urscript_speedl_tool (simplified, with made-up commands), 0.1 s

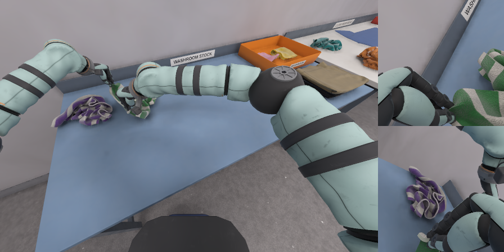R -230 344 346, -23 97 10, -88 -26 39, 0, tips 12 32 105, 18 38 104, 3 42 106. L -358 344 503, 1 100 8, -3 8 -100, 0, tips 12 -31 105, 19 -44 106, 3 -41 105. Base. Head 0 40. Camera 1277, 0 80 60, 100 0 0

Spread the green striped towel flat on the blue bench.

right: speedl(in_tool([0.000, 0.000, 0.000, 0.00, 0.00, 0.00]), a=5)
right: rq_move(255)
right: set_thumb([0.000, 0.000, 0.000])
right: set_index([0.000, 0.000, 0.000])
right: set_middle([0.000, 0.000, 0.000])
left: speedl(in_tool([0.000, 0.000, 0.000, 0.07, 0.01, 0.00]), a=5)
left: rq_move(255)
left: set_thumb([0.000, 0.000, 0.000])
left: set_index([0.000, 0.000, 0.000])
left: set_middle([0.000, 0.000, 0.000])
set_base([0.000, 0.000, 0.00])
set_head([0.00, 0.00])
